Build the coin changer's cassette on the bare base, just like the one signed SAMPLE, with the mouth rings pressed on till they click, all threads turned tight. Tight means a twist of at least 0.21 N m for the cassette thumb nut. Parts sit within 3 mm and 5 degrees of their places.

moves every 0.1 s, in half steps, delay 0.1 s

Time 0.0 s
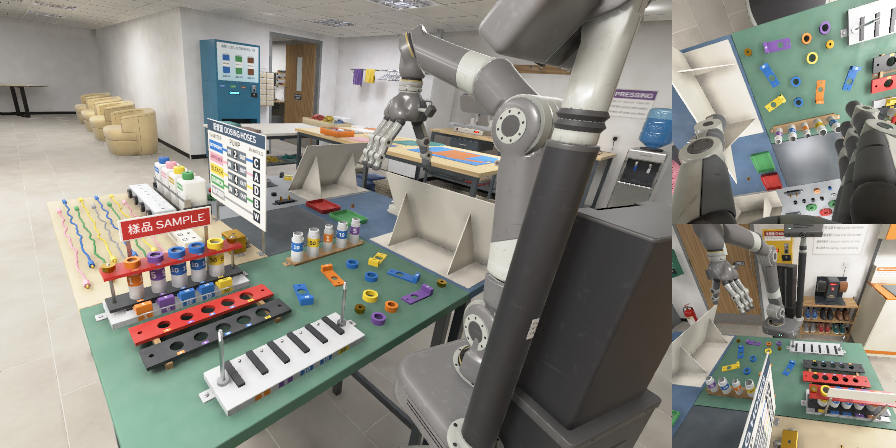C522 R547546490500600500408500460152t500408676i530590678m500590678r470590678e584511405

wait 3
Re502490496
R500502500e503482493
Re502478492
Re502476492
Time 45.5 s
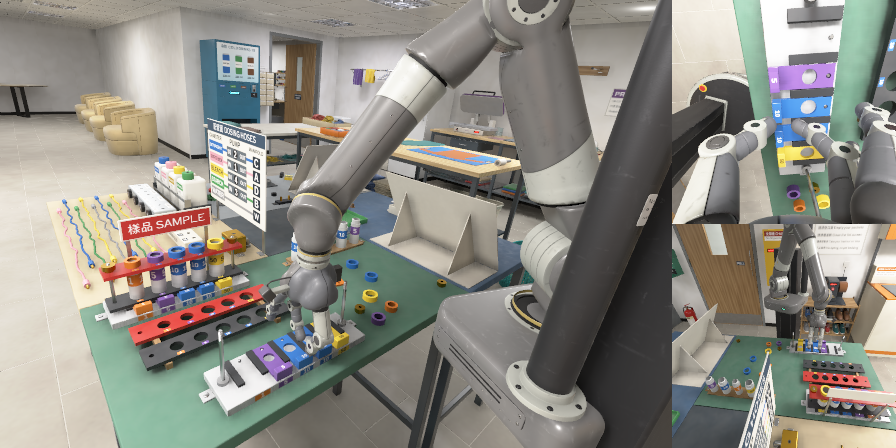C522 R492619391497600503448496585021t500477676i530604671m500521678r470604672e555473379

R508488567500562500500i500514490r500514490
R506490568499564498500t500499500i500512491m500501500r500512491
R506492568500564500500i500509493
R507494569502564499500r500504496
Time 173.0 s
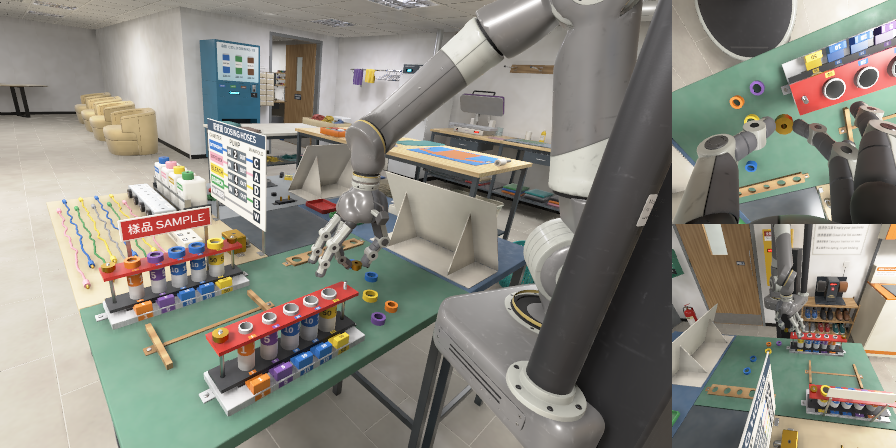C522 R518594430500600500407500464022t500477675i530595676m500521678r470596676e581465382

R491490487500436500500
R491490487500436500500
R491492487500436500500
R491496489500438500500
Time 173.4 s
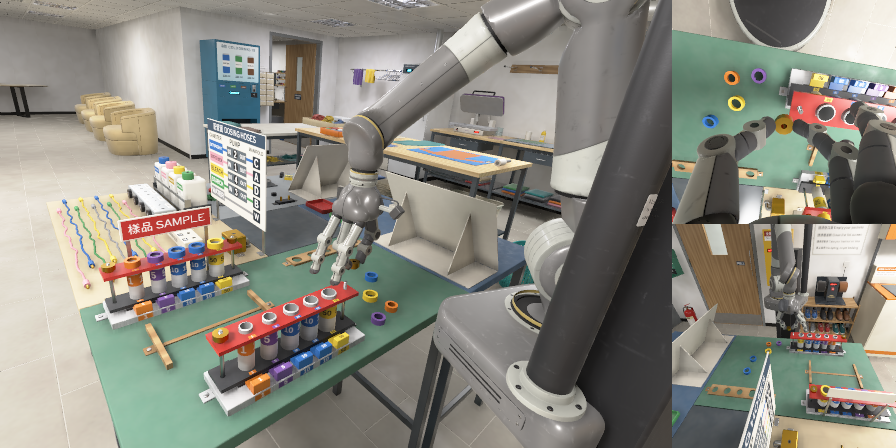C522 R516591427500600500436500423022t500477675i530595676m500521678r470595676e582464382

R491498489500438500500
R492498488500436500500
R491500487500436500500
R492504488500440500500
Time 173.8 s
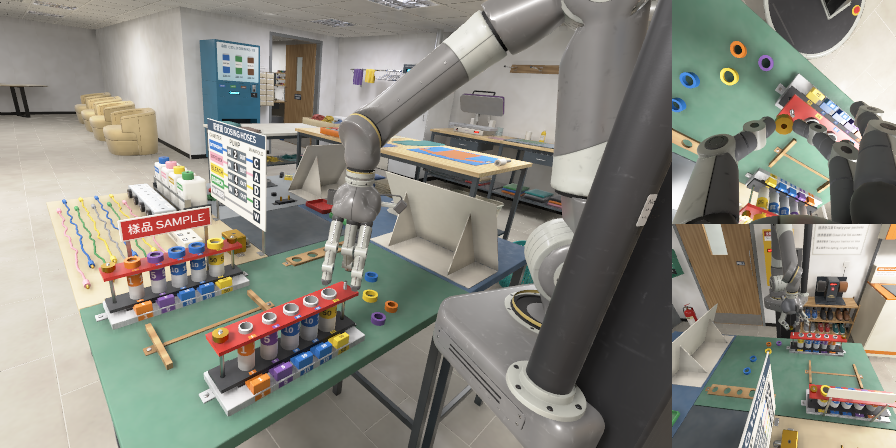C522 R514591424500600500480500402022t500477675i530595676m500521678r470595676e582464381

R493508490500448500500
R494510492500458500500
R496512493500470500500e486502497
R498514497500480500500
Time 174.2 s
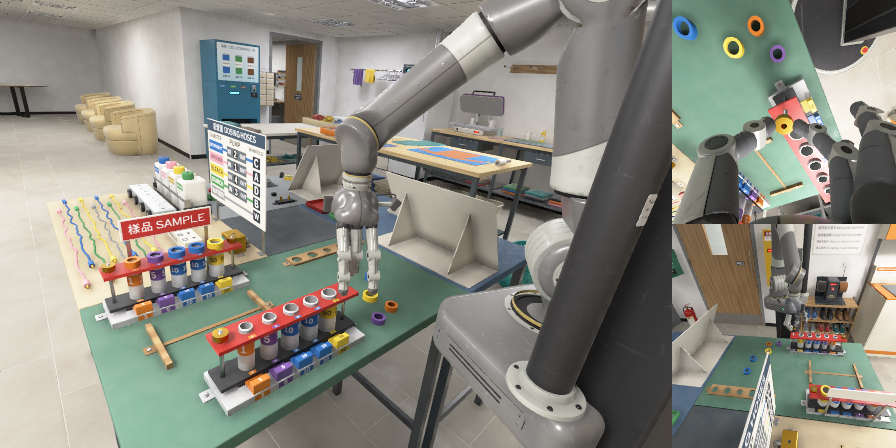C522 R512592422500600500521500402022t500477675i530595676m500521678r470595676e581464382

R499514498500490500500
R500510500
R502504499
hold
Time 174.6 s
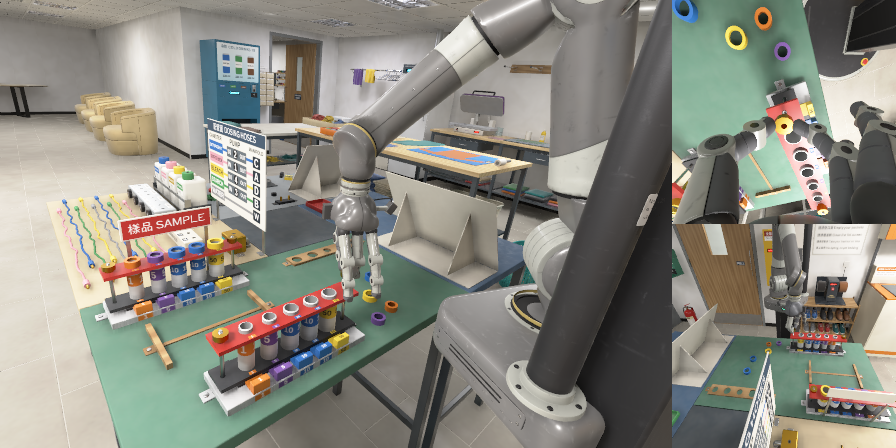C522 R512595421500600500530500405022t500477675i530595676m500521678r470595676e578465382

R500500500
hold
R500500500
hold
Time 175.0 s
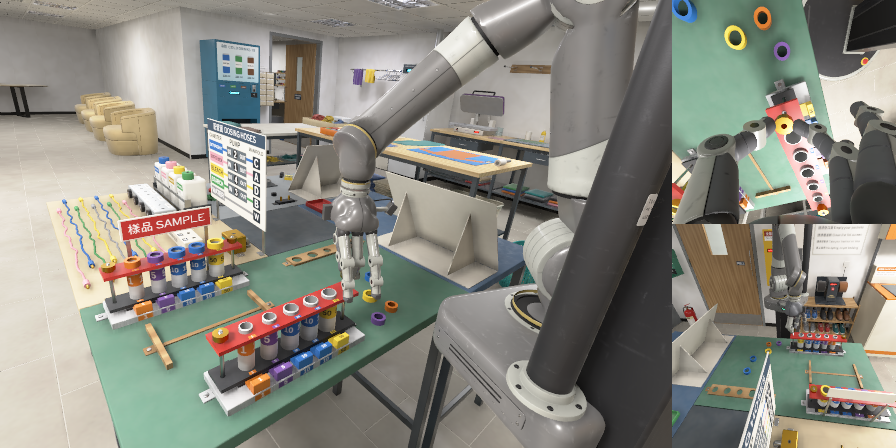C522 R512596421500600500530500404022t500477675i530595676m500521678r470595676e578465382

hold
R500502500
R500504500
R500506500
R501508502
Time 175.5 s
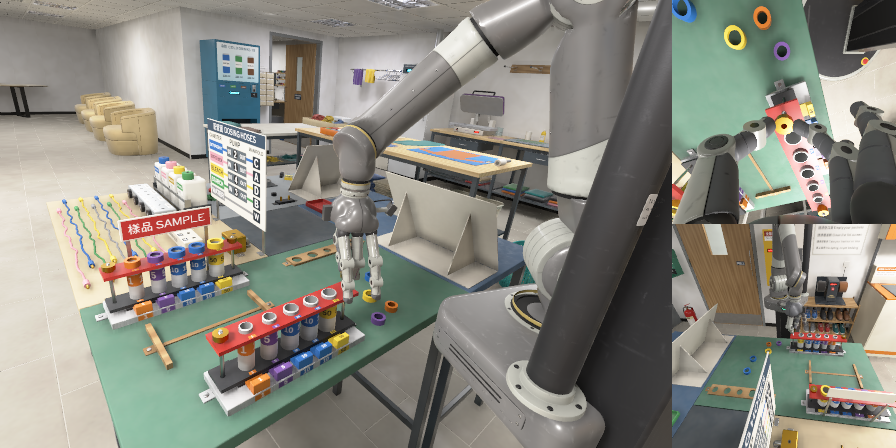C522 R512596421500600500530500404022t500477675i530595676m500521678r470595676e578465382

R501510502
R502512499
R502512499
R500510500
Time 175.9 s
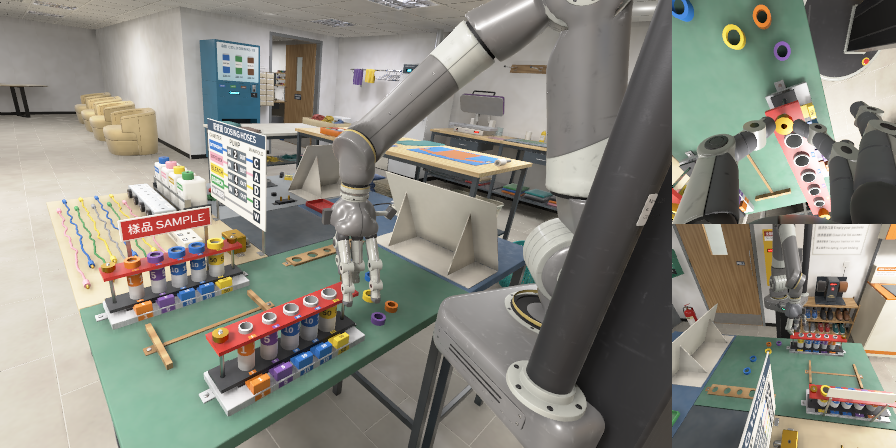C522 R512598421500600500530500404022t500477675i530595676m500521678r470595676e577465382

R500510500
R500510500
R500508500
R500504500
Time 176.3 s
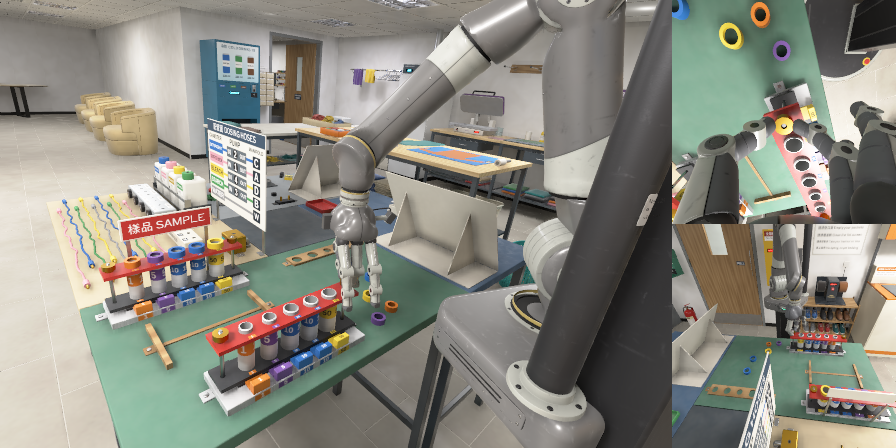C522 R512601421500600500530500404022t500477675i530595676m500521678r470595676e575466383

hold
hold
R500500500500540500500
R500500500500580500500
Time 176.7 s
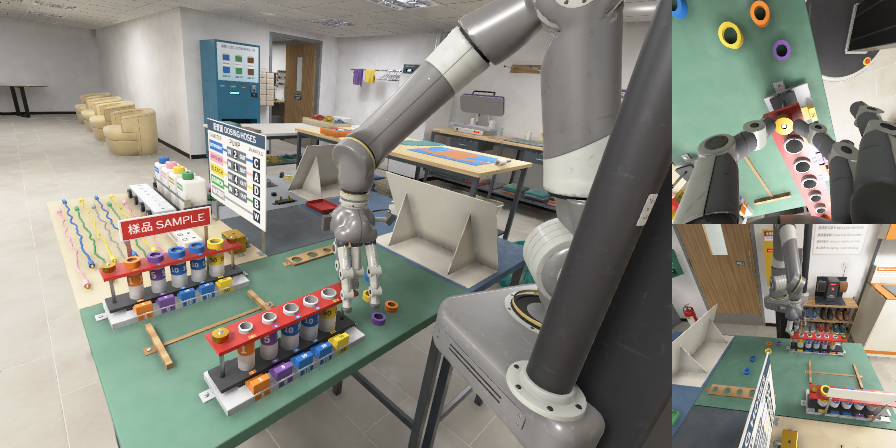C522 R512601421500600500525500403022t500477675i530595676m500521678r470595676e574466383

R500500500500594500500
R500500500500596500500
R498500501500596500500
R498500501500596500500
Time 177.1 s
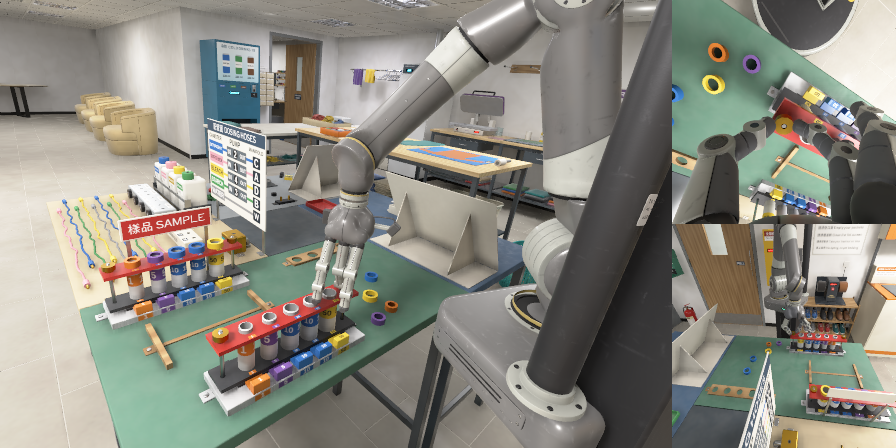C522 R512601421500600500454500411022t500477675i530595676m500521678r470595676e574466382

R498500501500598500500e495500489
R498500501500598500500
R498500501500598500500
R498500501501600502500
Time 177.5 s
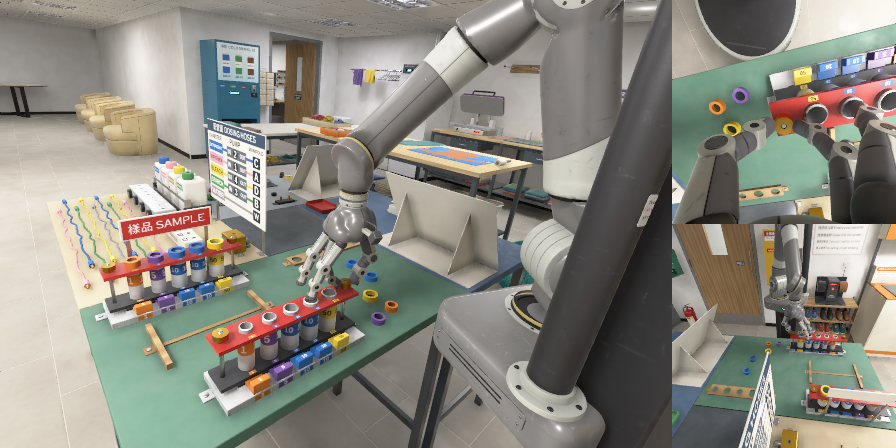C522 R512601421500600500406500467022t500476675i530595676m500521678r470595676e573466381

R498500501501598502500
R499498503500598500500
R499500503500600500500
R499500503500600500500e492500488
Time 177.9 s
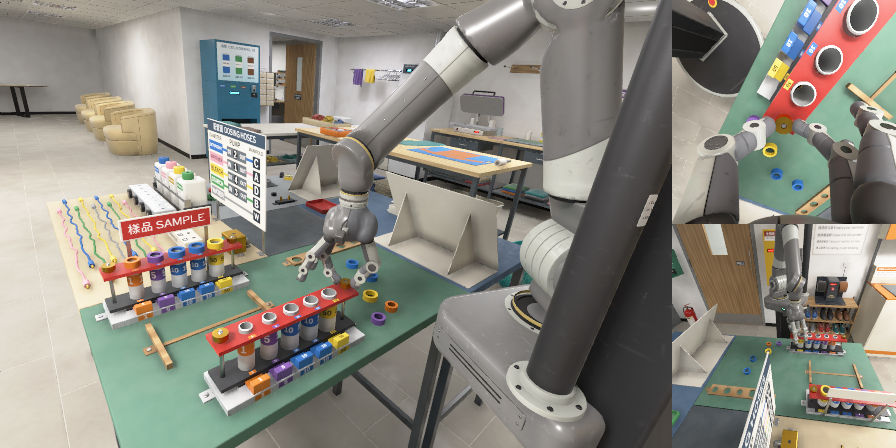C522 R512601421500600500409500542022t500476675i530595676m500521678r470595676e572466380

R499498503500598500500
R499500503500598500500
R501500502501598502500
R501498502501598502500
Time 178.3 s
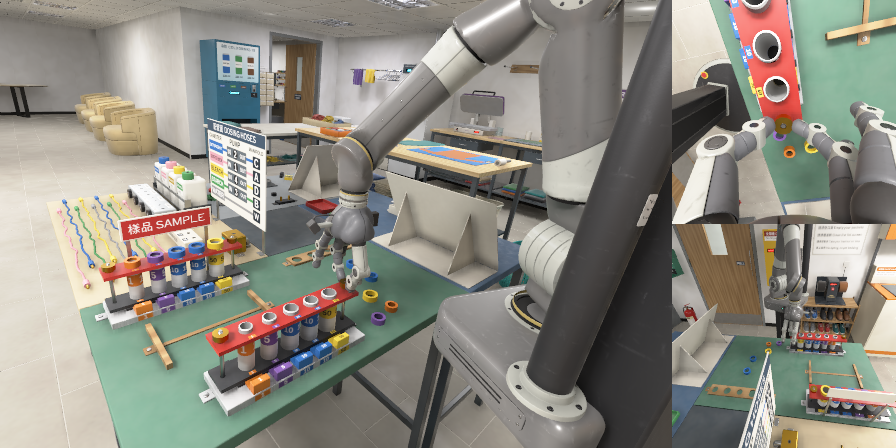C522 R512602421500600500464500593022t500476675i530595676m500521677r470595676e571466377

R501498502500598500500e493502486
R501500502500600500500
R500500500500600500500
R501498502500602500500
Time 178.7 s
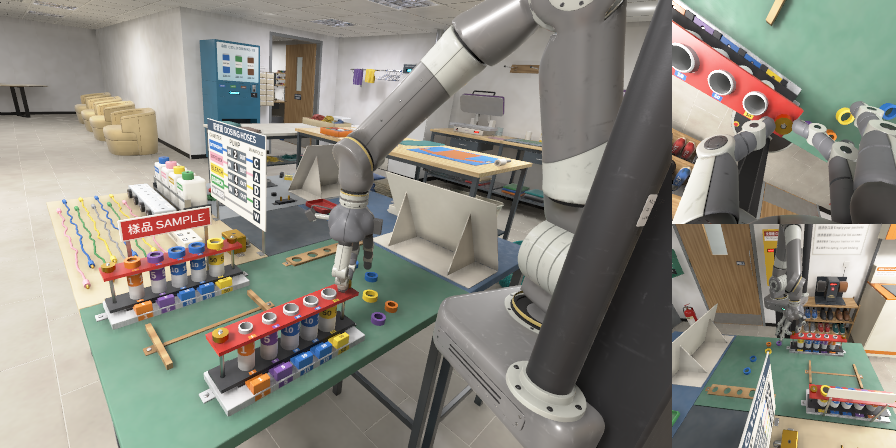C522 R512602421500600500540500592022t500476676i530595676m500521677r470595676e569467375

R500498500500602500500
R502498499500602500500e487504477
R502500499500604500500m500486495
R500500500502606499500t500505499m500494498
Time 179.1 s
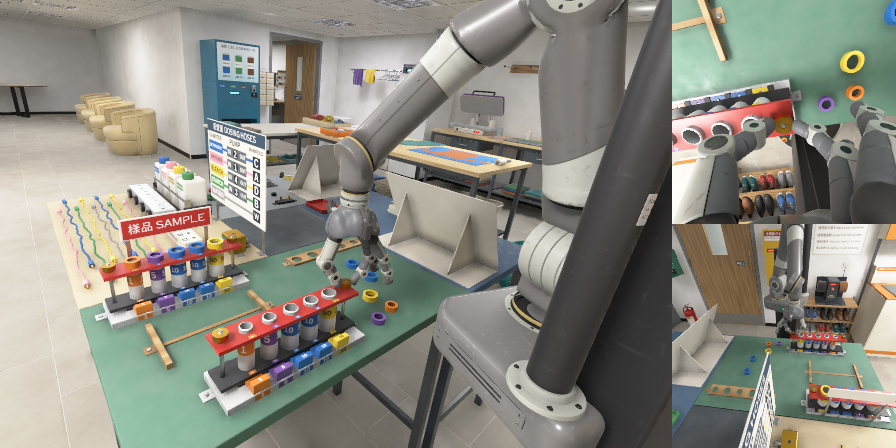C522 R512601421500600499593501536022t500476675i530595676m500521678r470595676e567467371

R502498499502606499500t500499500m500501500
R502496499499578498500t500498500m500501500
R500492500498534497500t500497500m500502500
R499492503499484496500m500502500e507498514
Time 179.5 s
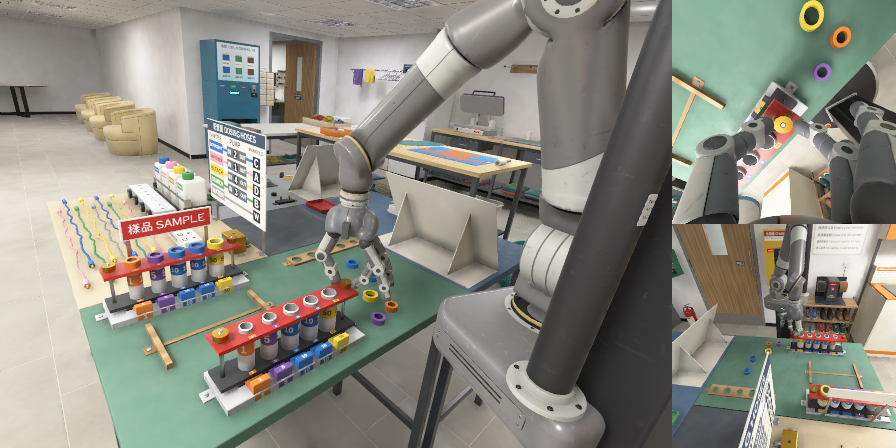C522 R512601421501600499596499471026t500474676i530595676m500523678r470595676e564469365

R500496500499442496500e515494526
R500498500499418496500t500499500i500512494m500502500r500512494
R499500498501402497500t500499500i500517491m500502500r500517491
R500500500500392500500i500517490r500517490
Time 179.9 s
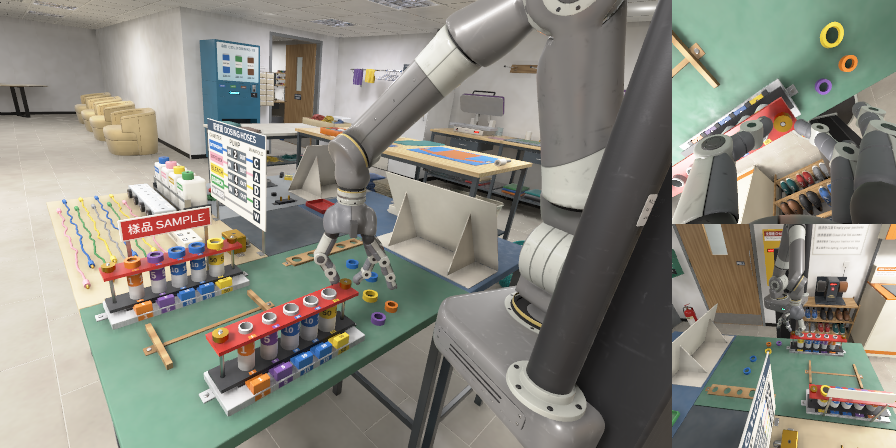C522 R512600421504600500598496517029t500472676i530601673m500525678r470601674e566468369

R501500502500392500500t500499500i500516489r500514490
R500498500500394500500i500513490m500501500r500511491
R499500498500398500500i500510492r500510492
R500500500500402500500r500507494
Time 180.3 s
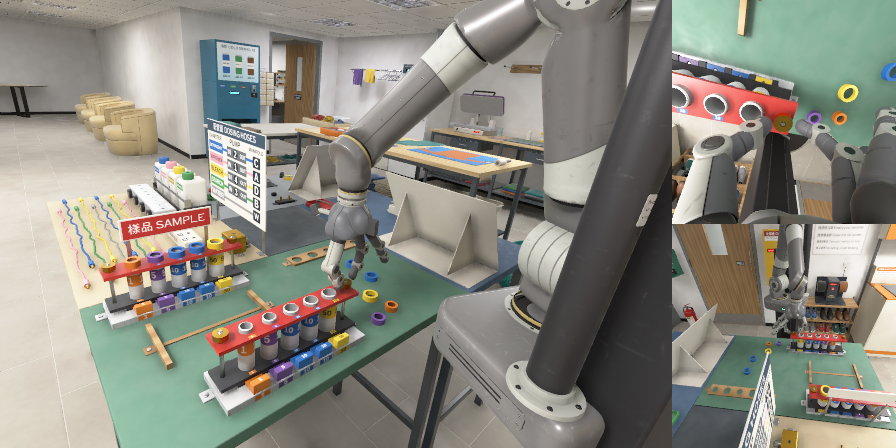C522 R512600421502600503553496585031t500471676i530621661m500526678r470619662e570467374

R503500501500402500500
R500498500500404500500i500501499
R500500500500406500500r500501499
R500500500500408500500
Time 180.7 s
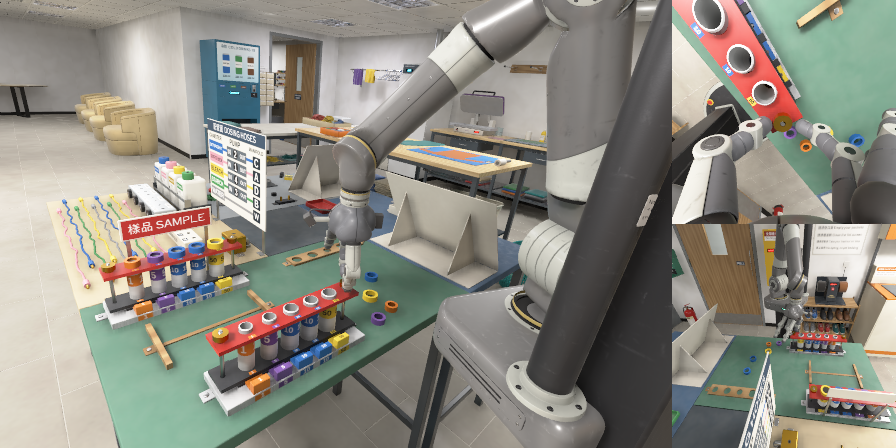C522 R512600421499600504480495598032t500471676i530624658m500526678r470624657e574466377

R500500500500410500500
R500500500499410498500
R500500500499410498500e499500503
R500500500498410501500
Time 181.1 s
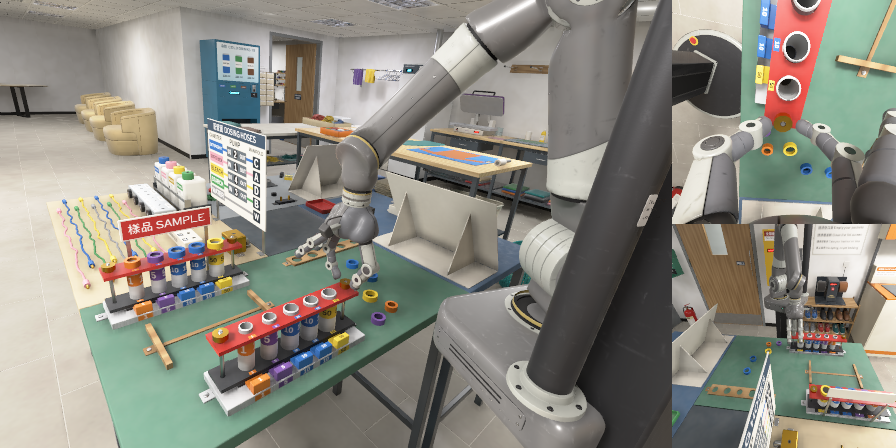C522 R512600421497600503421496561032t500471676i530624657m500526678r470624657e575465379

R502500499498408501500
R501498502500410500500
R498500501500410500500
R500500500500410500500
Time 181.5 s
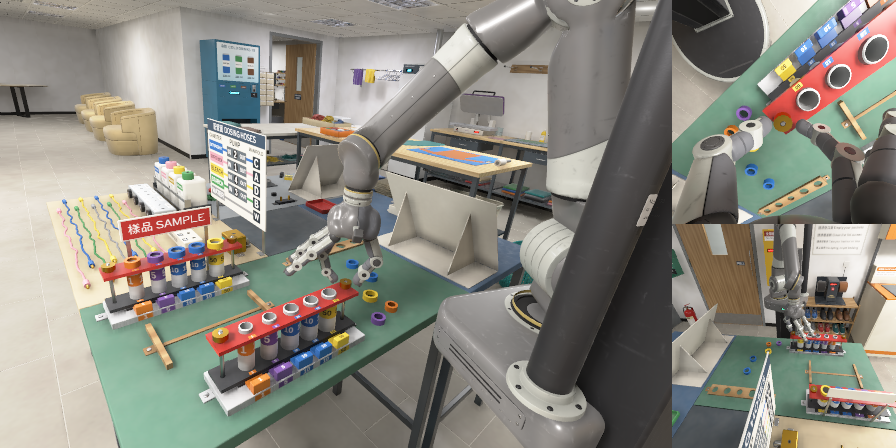C522 R512600421496600499401496486032t500471676i530624657m500527678r470624657e576465380

R503500501500410500500
R503500501500410500500
R500500500500410500500
R498500501500408500500
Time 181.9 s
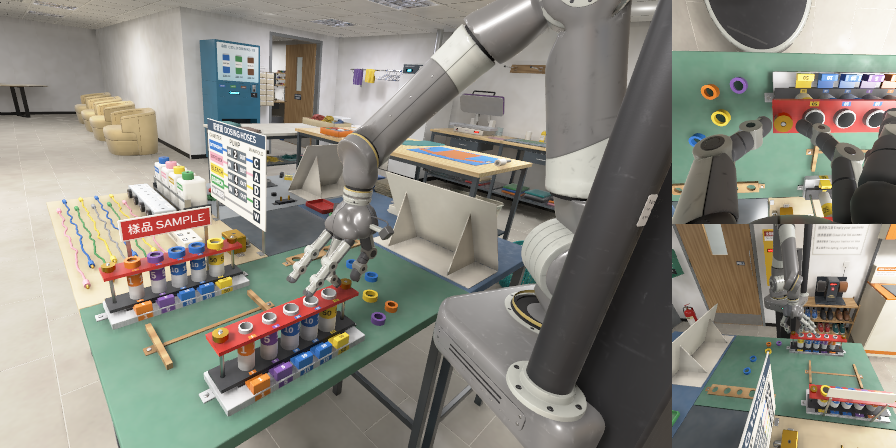C522 R512600421497600497427496431032t500471676i530624657m500526678r470624657e576465381

R500500500500406500500e491502501
R500502500500406500500t500505500m500495500
R500506500500404500500
R501510502500404500500t500505500m500495500
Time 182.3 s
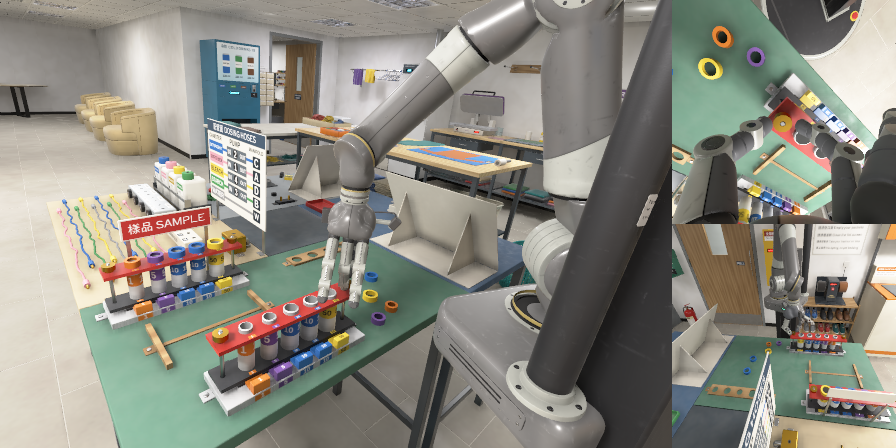C522 R512600421499600496492496400028t500473676i530624657m500524678r470624657e574466382

R500508500500436500500t500500499m500495500
R499504498500478500500t500503499i500499501m500495498r500499501
Rt500508498i500495505m500489496r500494505
Rt500513496i500493506m500483493r500493506
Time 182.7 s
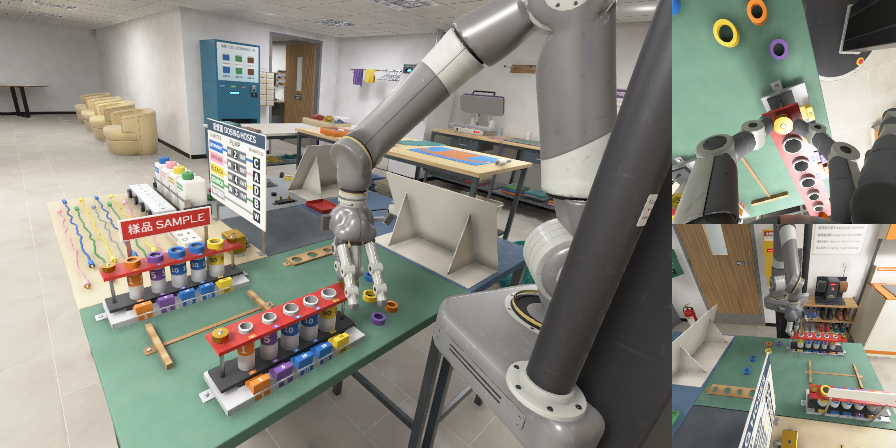C522 R512602421501600496530496405024t500474676i530624658m500521678r470624657e573466384

R500500500500504500500i500492506r500492506
R502500499500534500500t500512496i500491507m500483494r500492506
R502500499500574500500i500494504r500492506
R501500497500594500500i500497502r500492505
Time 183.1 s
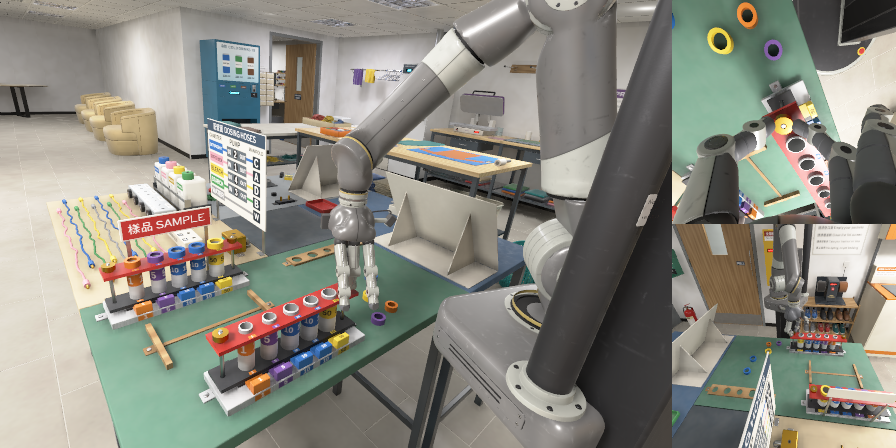C522 R512602421500600496511496401022t500476676i530611669m500521678r470614665e573466384

R499500498500598500500r500492505
R500500500500596500500i500502499r500492505
R499500498500594500500r500492505e501498487
R499500498500590500500r500492504
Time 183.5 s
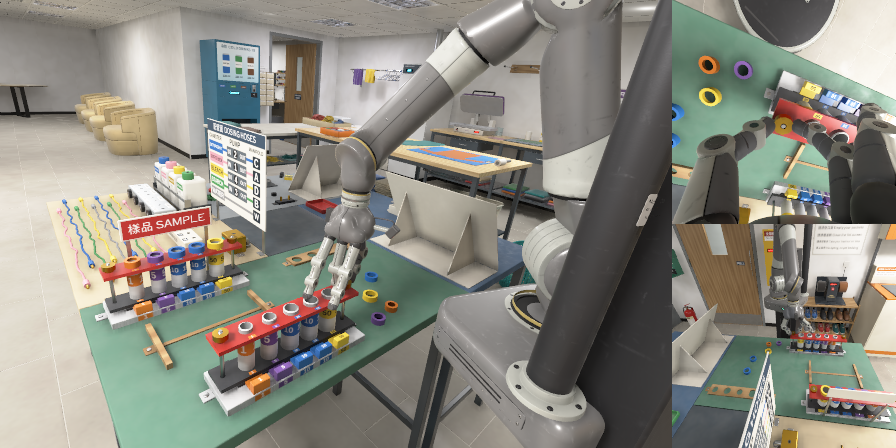C522 R512602421497600497434496425022t500476676i530607671m500521678r470603672e574466382

R499500498500590500500r500493503
R500500500500592500500r500495502
R499500498500592500500r500496502
R499500498500590500500
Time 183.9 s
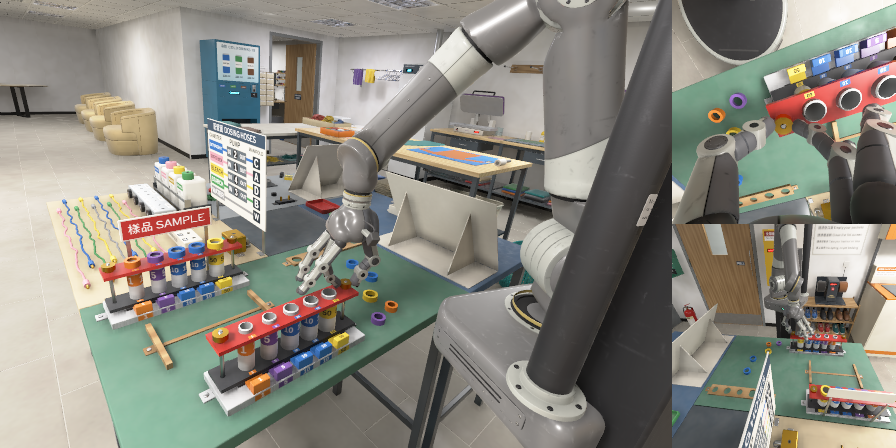C522 R512602421496600499403496478021t500476676i530608670m500520678r470597675e574466380

R500498500500590500500
R500498500500590500500
R499500498500590500500e494500487
R500500500501592502500
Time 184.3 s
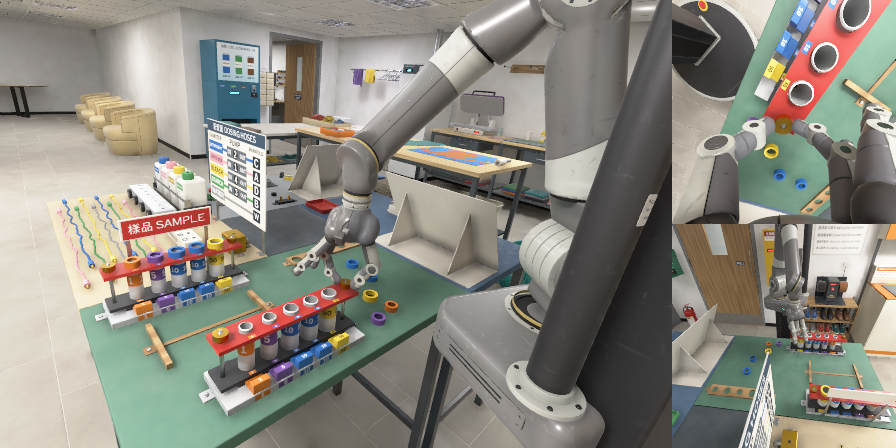C522 R512602421497600502411496546022t500476676i530608670m500521678r470594676e574466379

R500500500501592502500
R500498500500590500500
R500500500500590500500
R500500500500594500500e485504484
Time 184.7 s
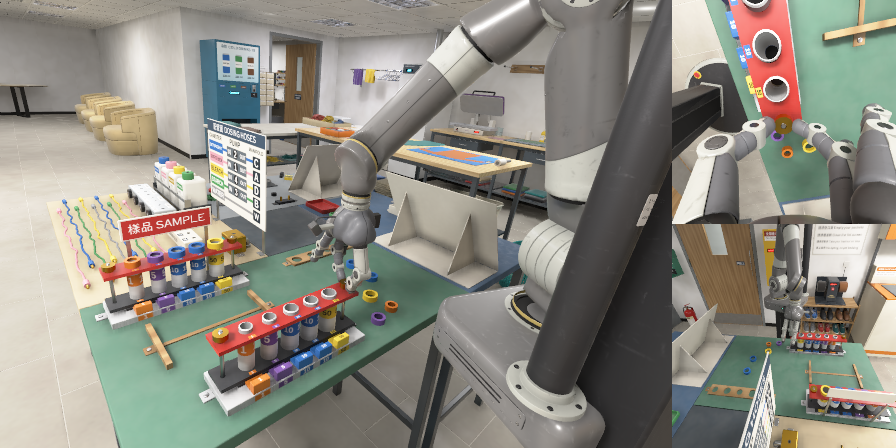C522 R512602421499600504463496593022t500476676i530608670m500521678r470594676e573466377

R500498500500596500500
R500500500500598500500
R500500500500602500500
R500498500500606500500
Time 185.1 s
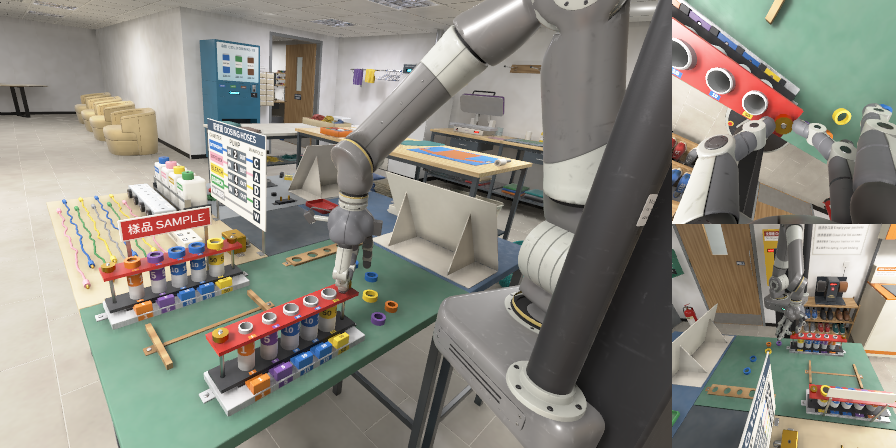C522 R512602421502600503537496593022t500476676i530608670m500521678r470594676e569467373

R500498500500608500500e477508477
R500500500500610500500
R500500500500612500500t500509497m500486495
R502498499500614500500t500503499m500495498
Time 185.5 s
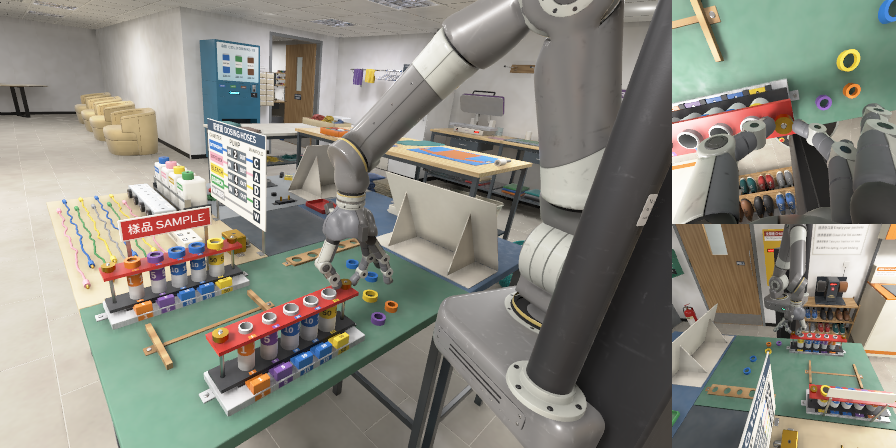C522 R512602421504600501594496533022t500476676i530608670m500521678r470594676e564469369

R502498499500608500500t500499500m500501500
R500494500501568502500t500498500m500502500
R502488499502518503500t500497500m500503500
R503490501501468502500t500497500m500502500e527488523
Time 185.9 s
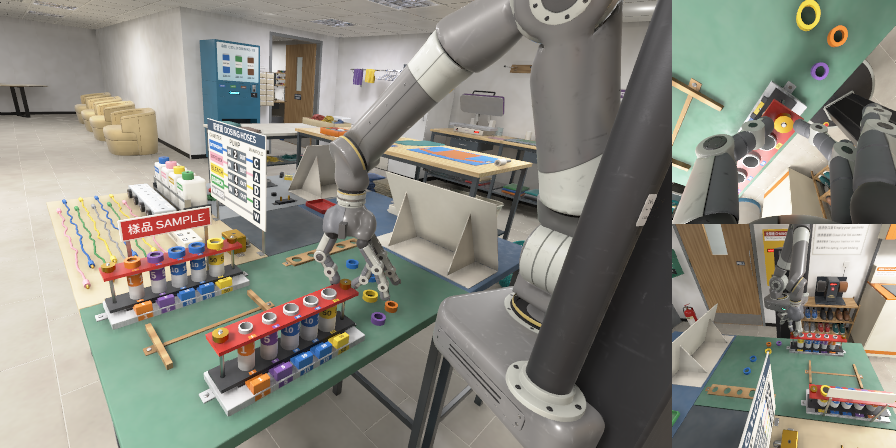C522 R512601421503600499596497471026t500474676i530608670m500523678r470594677e560471363

R501496502501428497500t500498500i500504497m500503500r500507497
R498500501499406496500i500508494r500517491
R499500498499394498500i500512490r500517491
R500498500500388500500i500510492r500516490
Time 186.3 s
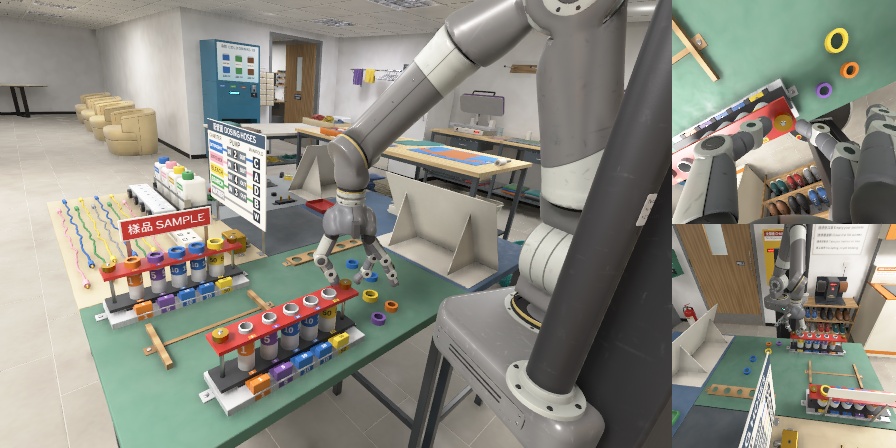C522 R512600421504600501593496537031t500472676i530615665m500526678r470608670e566468370

R501500502500390500500i500509493r500513490
R500500500500394500500r500510492
R500500500500398500500r500508493
R500498500500400500500i500501499
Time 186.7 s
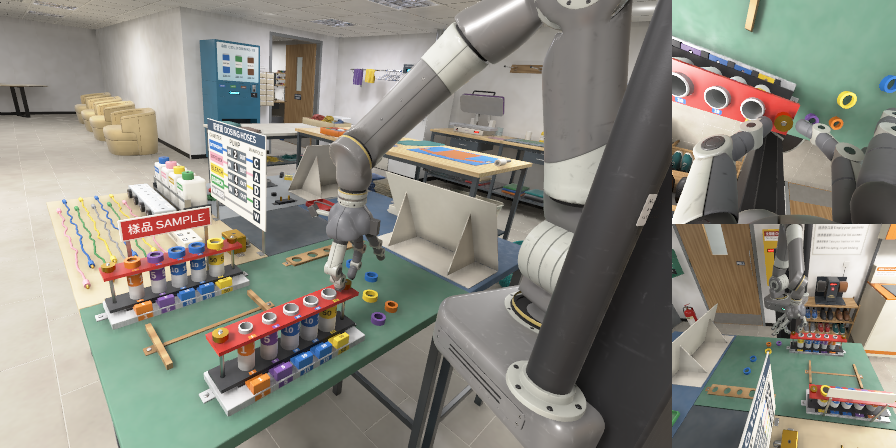C522 R512600421502600504543496590031t500472676i530623658m500526678r470621660e570467373

R500500500500404500500i500502498
R500500500500404500500
R502500499500406500500
R500500500500410500500i500503497
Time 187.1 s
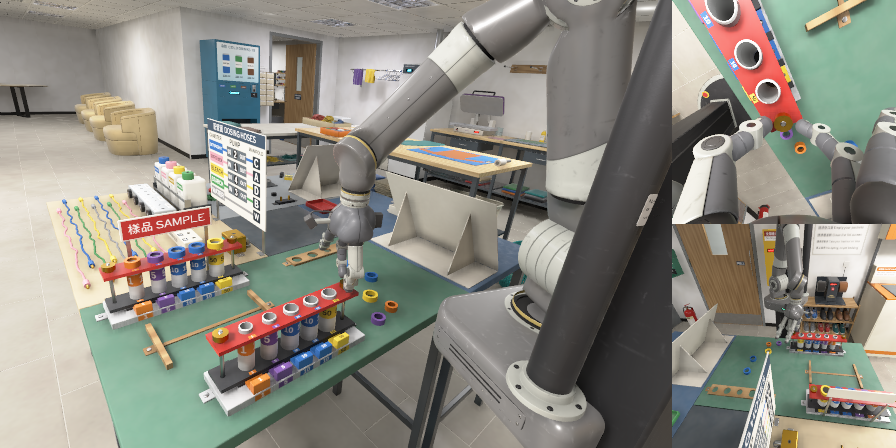C522 R512600421499600504469496595031t500472676i530623659m500526678r470624657e574466376

R500500500500410500500
R500500500499410498500
R501498502499410498500e499500503
R501498502500410500500
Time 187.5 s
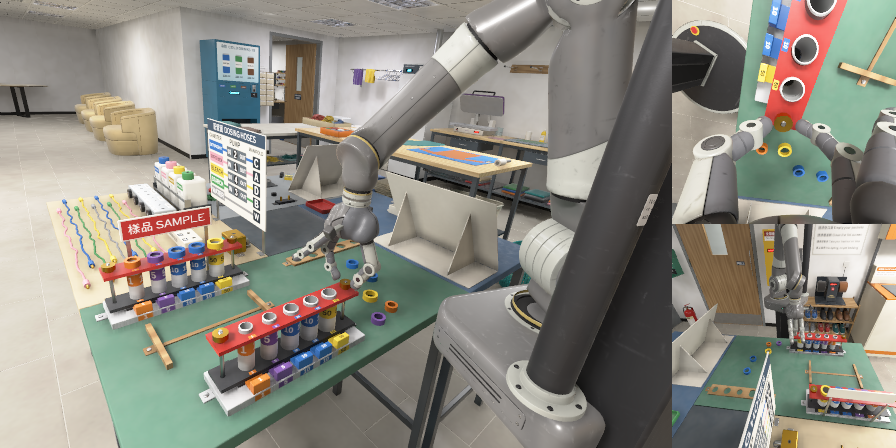C522 R512600421497600502411496545031t500472676i530622659m500526678r470624657e575465378

R500500500500408500500
R500500500500410500500
R500500500500410500500
R500500500500408500500
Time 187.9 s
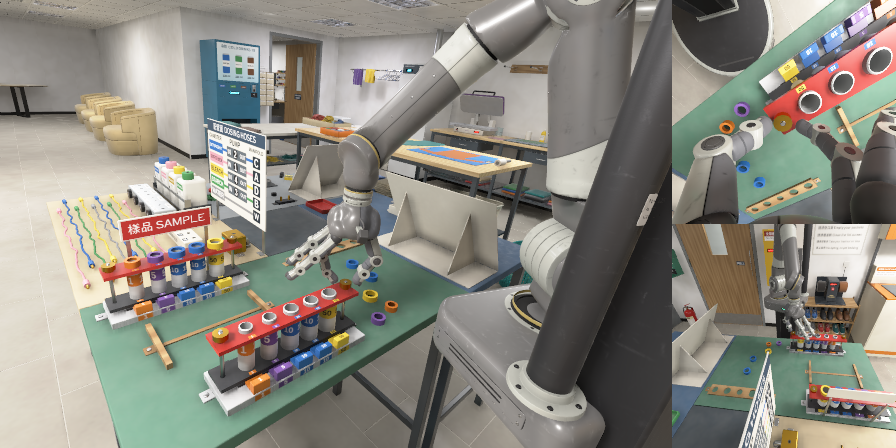C522 R512600421496600500401496485031t500472676i530622659m500526678r470624657e576465380

R500500500499410498500
R500500500499410498500
R500500500500408500500
R500500500500408500500
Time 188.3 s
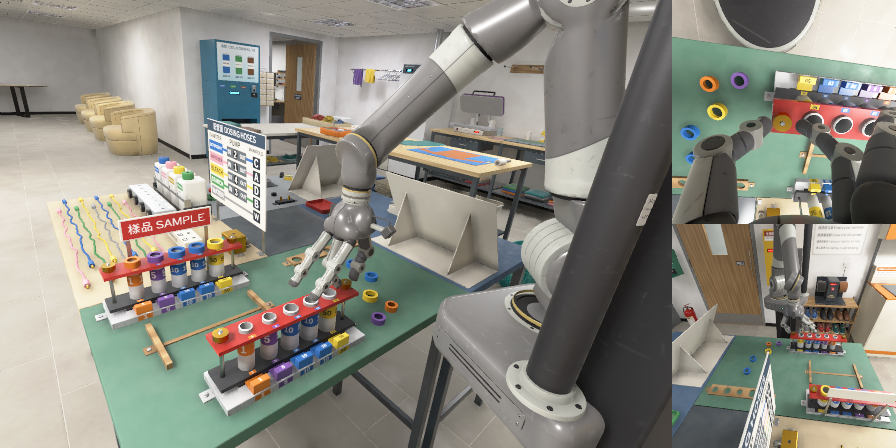C522 R512600421498600497435496424031t500472676i530622659m500526678r470624657e575465381

R500500500500406500500t500502500i500502498m500498500e491502501
R501504502500404500500t500505500m500495500
R500510500500402500500t500505500m500495500
R501510502500422500500t500505500m500495500
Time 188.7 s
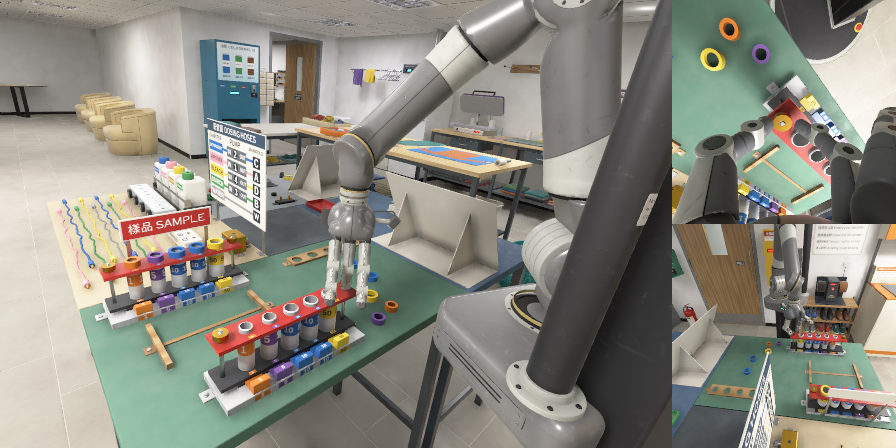C522 R512601421500600496513496401025t500475676i530621660m500523678r470624657e573466383

R500506500500462500500t500501500m500499500
Rt500505498i500502498m500492497r500498502
R501502497500500500500t500509497i500498502m500486495r500493506
Rt500512495i500494505m500482493r500493506
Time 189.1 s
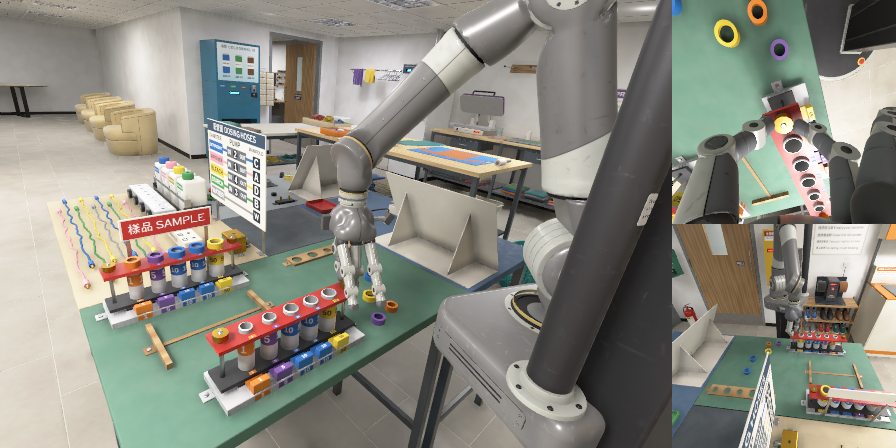C522 R512602421501600497530496405023t500475676i530621661m500522678r470623658e573466383

R502500499500520500500i500492506m500484494r500492506
R500500500500560500500t500512496i500492506m500483494r500492506
R499500498500590500500i500493505r500492506
R502500499498598501500i500493504r500492505
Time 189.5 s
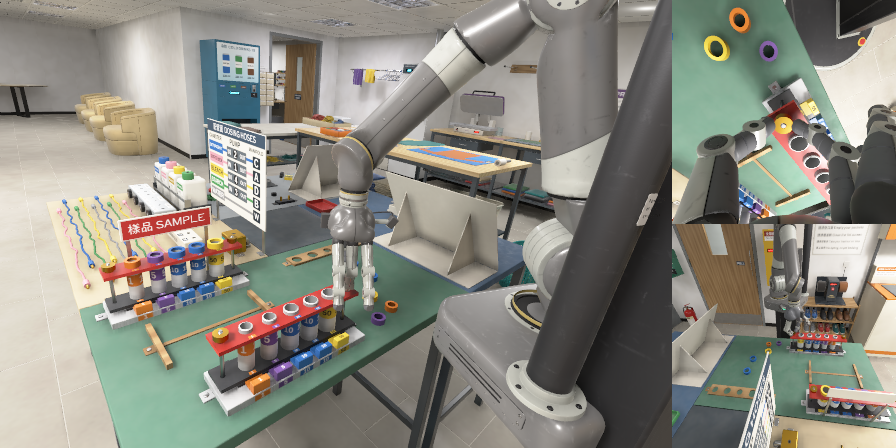C522 R512602421500600497500497400022t500476676i530612667m500521678r470613666e573466383

R500500500498596501500i500494504r500492505
R499500498500594500500i500495503r500492505e499500488
R499500498500592500500i500494503r500492505
R499500498500590500500i500497502
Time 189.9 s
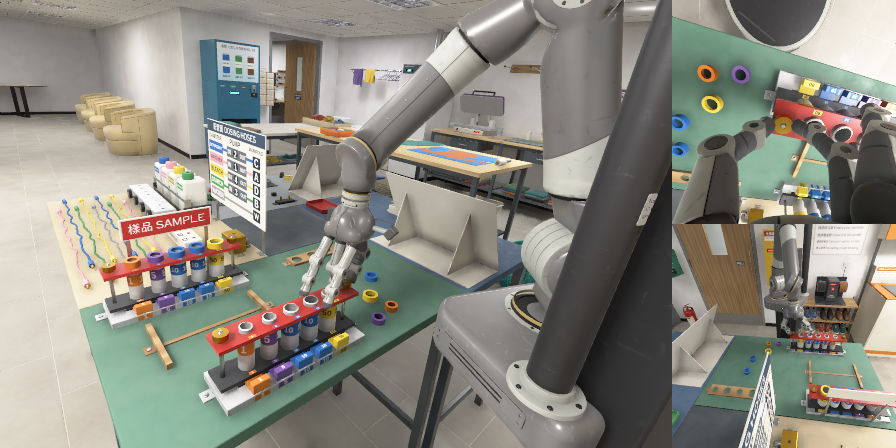C522 R512602421497600497432496426021t500476676i530605672m500520678r470604672e573466381

R500500500500590500500i500497502m500484494
R500500500500590500500i500497501
R500500500500590500500i500499500
R500500500500592500500i500499500
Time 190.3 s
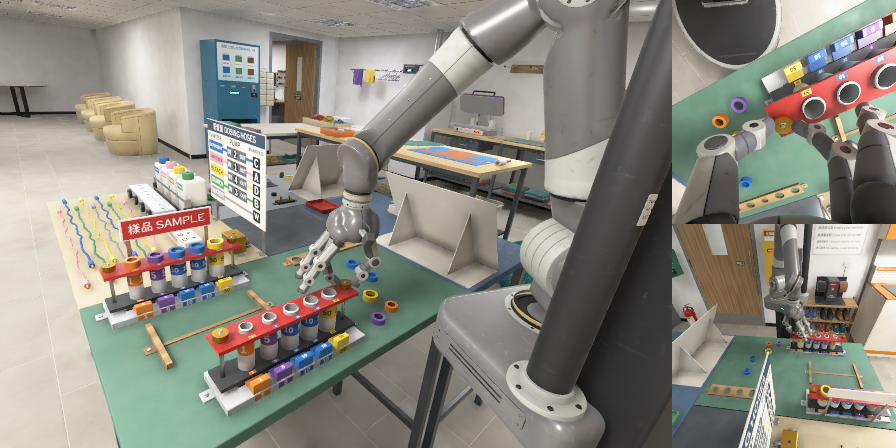C522 R512602421496600500401496488022t500476676i530600674m500520678r470599675e574466380

R499500498500592500500i500497501
R500500500500590500500e496500486
R500500500500590500500i500496502
R499500498501592502500
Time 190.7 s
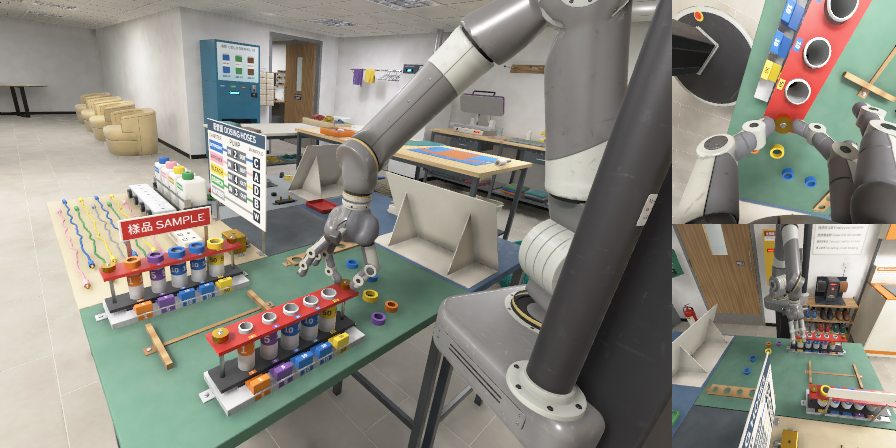C522 R512602421497600502417496555022t500476676i530597675m500520678r470599675e573466378

R500500500501594502500
R500500500500596500500
R500500500500596500500e485504484
R500500500500598500500
